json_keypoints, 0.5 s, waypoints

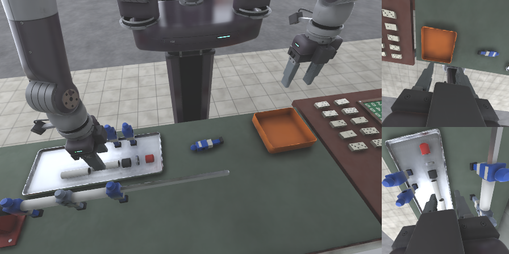R 434 -342 934, 1 -1 -100, 100 2 1, 45. L 351 234 1054, 1 0 -100, 0 -100 0, 56. Base. Camera 733 -126 1390, -62 9 -78, 16 99 -2
{"right": {"points": [432.8, -340.2, 1054.4, 401.9, -342.0, 934.0, 466.5, -341.1, 934.7]}, "left": {"points": [349.9, 234.0, 1174.1, 350.6, 196.2, 1054.0, 350.6, 272.2, 1054.2]}, "base": [0.0, 0.0, 0.000]}

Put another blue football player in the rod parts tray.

{"right": {"points": [516.0, -296.0, 1114.0, 484.9, -296.6, 993.6, 549.5, -296.2, 994.3]}, "left": {"points": [349.7, 234.1, 1174.2, 350.5, 196.3, 1054.1, 350.5, 272.3, 1054.2]}, "base": [-0.1, 0.2, 0.000]}
